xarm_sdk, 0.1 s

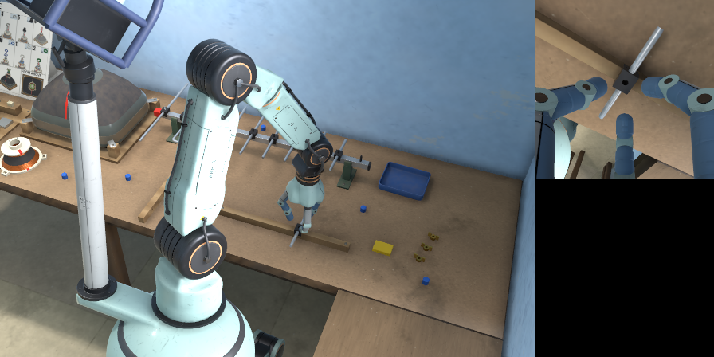R 272 -143 788, 0 7 -100, 3 -100 -7, 38, tips 0 -27 146, 23 13 146, -24 14 146. Base. Camera -751 -471 1915, 68 28 -68, 38 -92 0
arm.set_servo_cartesian([272.0, -142.7, 787.7, -175.9, -0.2, 1.7])
arm.set_gripper_position(226)
arm.move_thumb(0.0, -26.9, 146.2)
arm.move_index(23.0, 13.2, 146.4)
arm.move_middle(-23.7, 13.5, 146.5)
base.move(0.0, 0.0, 0.0)

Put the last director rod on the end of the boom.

arm.set_servo_cartesian([273.8, -140.7, 762.2, -175.9, -0.2, 0.8])
arm.set_gripper_position(229)
arm.move_thumb(0.0, -27.0, 146.2)
arm.move_index(23.0, 13.1, 146.5)
arm.move_middle(-24.0, 13.5, 147.2)
base.move(0.1, -0.1, 0.0)
